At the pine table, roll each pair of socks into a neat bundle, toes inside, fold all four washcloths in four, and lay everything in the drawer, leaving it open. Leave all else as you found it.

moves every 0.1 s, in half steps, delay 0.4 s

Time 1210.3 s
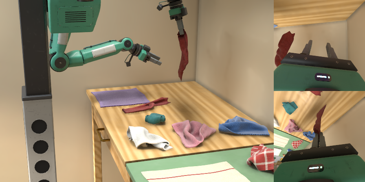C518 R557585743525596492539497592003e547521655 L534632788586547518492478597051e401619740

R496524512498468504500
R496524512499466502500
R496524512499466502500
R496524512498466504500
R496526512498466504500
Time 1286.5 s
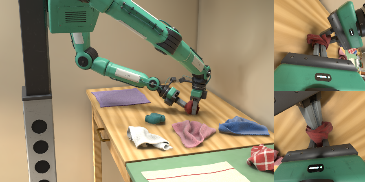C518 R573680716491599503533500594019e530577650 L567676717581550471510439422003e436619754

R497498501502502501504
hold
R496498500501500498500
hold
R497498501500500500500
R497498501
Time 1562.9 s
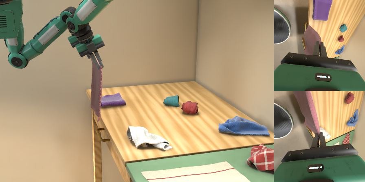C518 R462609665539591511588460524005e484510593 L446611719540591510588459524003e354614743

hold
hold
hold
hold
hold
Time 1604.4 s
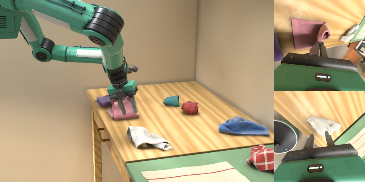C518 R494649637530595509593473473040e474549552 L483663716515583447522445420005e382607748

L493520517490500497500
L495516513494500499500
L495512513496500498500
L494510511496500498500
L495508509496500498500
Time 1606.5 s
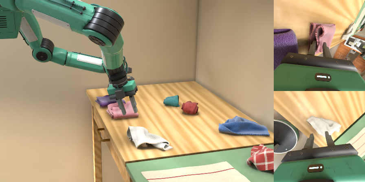C518 R494649637530595509593473473040e474549552 L481674726519571432518430431032e382607748

L495494513
L493494517502500501500
L492494519503500499500
L492494519504500500500
L492488519506500501500
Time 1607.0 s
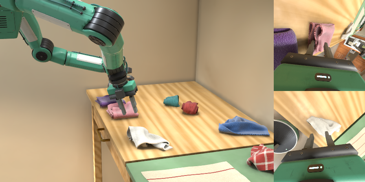C518 R494649637530595509593473473040e474549552 L480673726519571432518429432033e381607748

L493480517508500502500
L495474513510500503500
L493470512510500503503
L494468506508496506500
L495470502506490510500
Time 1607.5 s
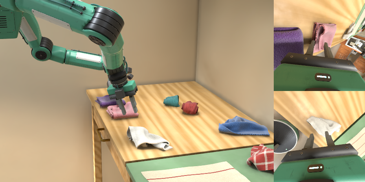C518 R494649637530595509593473473040e474549552 L479671731518573434519432429033e380606751

L496470498503484511500
L496468495500482513500
L493468492499480515500
L494466490499480515504
L494464486499480515500
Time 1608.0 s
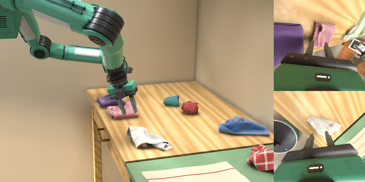C518 R494649637530595509593473473040e474549552 L478664734516579441525439425036e377605755

L493464483499480515500
L493476487499486511500
hold
hold
hold
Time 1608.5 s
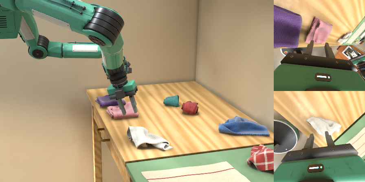C518 R494649637530595509593473473040e474549552 L477655731516581444549444433040e374605756

L496510486504506497492
L492522473506512494485
L490528468506514492500
L491528470506514492492
L493526476506514492500
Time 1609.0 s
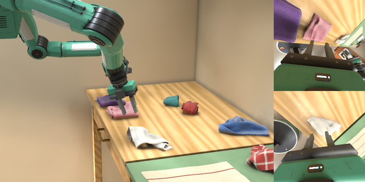C518 R494649637530595509593473473040e474549552 L476653730516582445553446435040e374605756

L493524478506514492493
L492524480508514493500
L493522483508514493500
L495520484506512494500
L496520486503508495497
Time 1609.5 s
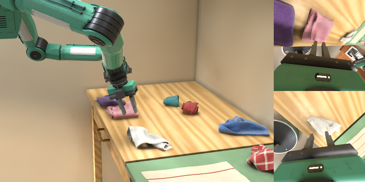C518 R494649637530595509593473473040e474549552 L475661723514584448540447425010e374607753

L495520488502506496500
L497518489502506496495
L497518489502506496500
L498518492502504496500
L497516494504504497500
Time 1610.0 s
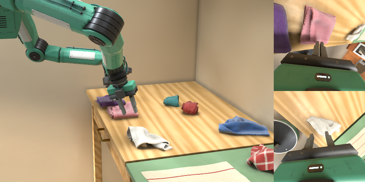C518 R494649637530595509593473473040e474549552 L474667719513586451529449419004e374608751

L497512496504504497500
L496508498501504498500
hold
hold
hold
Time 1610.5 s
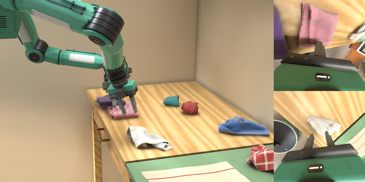C518 R494649637530595509593473473040e474549552 L473672716513587452524450416000e374609749

hold
L500502500
L500504500
L498504499
L498504499
L498506499
L498506499
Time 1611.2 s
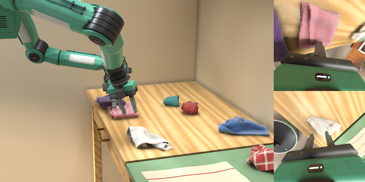C518 R494649637530595509593473473040e474549552 L473674716513587452522450416000e374609749

L497506501
L497506501
L498504499
L498502499
hold
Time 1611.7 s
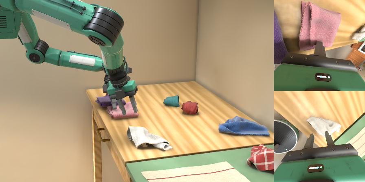C518 R494649637530595509593473473040e474549552 L473675716513587452522450416000e375609748

hold
L496500503
L495500504
L494500506500498500500
L494500506
L492500507
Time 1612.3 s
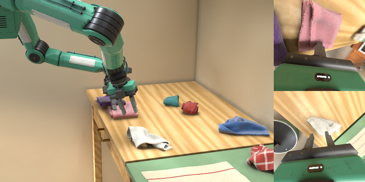C518 R494649637530595509593473473040e474549552 L473677716513587452522450416000e375609748

L492498507
L494498506
L494500506
L494500506
L494498508
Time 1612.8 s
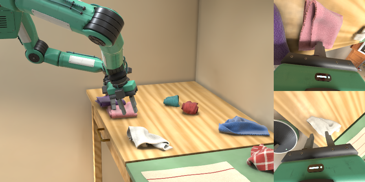C518 R494649637530595509593473473040e474549552 L472677718513587452523450416000e373609749

L494498508
L494498506
L496498503
hold
hold
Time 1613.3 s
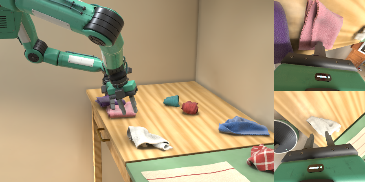C518 R494649637530595509593473473040e474549552 L471677720513587452523450416000e372609750

L497490501
L496480503
L497474505
L498472504498500499510
L498470504495494504509
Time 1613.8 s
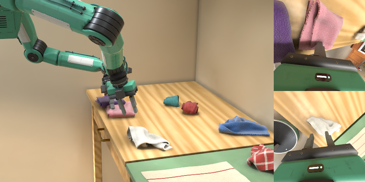C518 R494649637530595509593473473040e474549552 L471676720513587452523450416000e372609750

L498466504493486510505
L500464504493480510500
L500462504493480510508
L500458504490480510500
L500456504490480510507
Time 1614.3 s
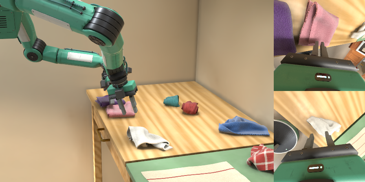C518 R494649637530595509593473473040e474549552 L470669722513586450529449419015e371608753

L501454507492480511500
L500454504492484511500
L501470503494490506500
hold
hold
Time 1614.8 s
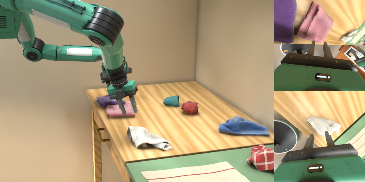C518 R494649637530595509593473473040e474549552 L471659723515583446547446430030e369608754

B500499500
B500491500
B500477501
B500462502
B501451502
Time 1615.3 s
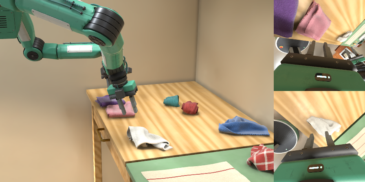C518 R494649637530595509593473473040e474549552 L471654724515582445553446435030e369607754

B501445501
B501446502
B501453502
B501465501
B500481500
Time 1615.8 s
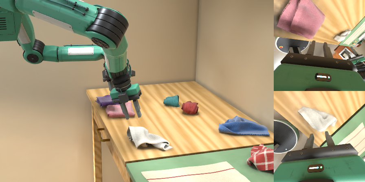C518 R500649617530595509593473474040e480549533 L477654704515582445553446435030e375607734

hold
hold
hold
hold
hold
